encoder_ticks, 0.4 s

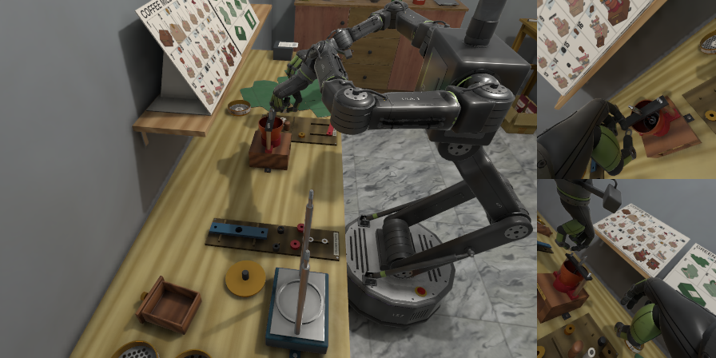R joints 98 75 -107 122 36 -24 56, 513 -221 221, 44 24 -87, 77 40 50, 31, tips 15 24 124, 23 70 125, 6 70 125, -10 40 66, -21 39 60. L joints 90 15 -86 95 51 -97 82, 534 20 205, 1 11 -99, -99 -15 -3, 3, tips 18 -34 106, 19 -58 108, 6 -44 64, -10 -42 57, -22 -41 52. Torso joints 357. Base. Camera 448 977 760, 11 -74 -66, -99 -14 0
3166,2899,832,3439,2462,1780,2688,31,15,24,124,23,70,125,6,70,125,-10,40,66,-21,39,60,3075,2221,1069,3125,2634,948,2984,3,18,-34,106,19,-58,108,6,-44,64,-10,-42,57,-22,-41,52,357,0,0,2048

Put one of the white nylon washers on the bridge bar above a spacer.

3166,2900,832,3440,2462,1780,2687,31,15,23,124,23,70,125,6,71,125,-10,40,66,-21,39,60,3055,2256,1068,3035,2611,1030,2895,0,18,-35,105,20,-53,105,6,-44,64,-10,-42,57,-21,-41,52,357,0,0,2048
